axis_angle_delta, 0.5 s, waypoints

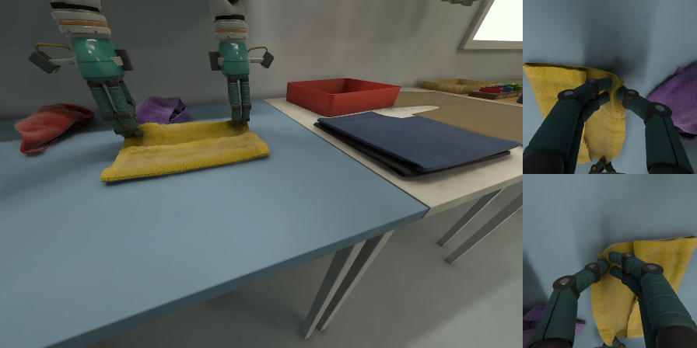R 592 -121 41, 1 -1 -100, -100 0 -1, 0, tips 0 -11 146, 12 6 147, -12 7 147. L 597 102 44, 1 -1 -100, 100 -1 1, 3, tips 0 15 146, 12 -5 147, -12 -5 148. Base. Head -20 35. Camera 182 -30 175, 77 -28 -58, -34 -94 0

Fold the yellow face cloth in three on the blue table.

right position: -1.9 0.1 1.8; rotation: 0.00 -1.00 0.00 8.2; thumb: 0.0 1.0 -0.4; index: 0.0 -0.7 -0.3; middle: 0.0 -0.7 -0.3
left position: -1.9 0.0 1.7; rotation: 0.01 -1.00 0.00 8.5; gripper: 0.0; thumb: 0.0 -0.8 -0.3; index: 0.0 0.7 -0.3; middle: 0.0 0.7 -0.3
base: 0.0 0.0 0.0
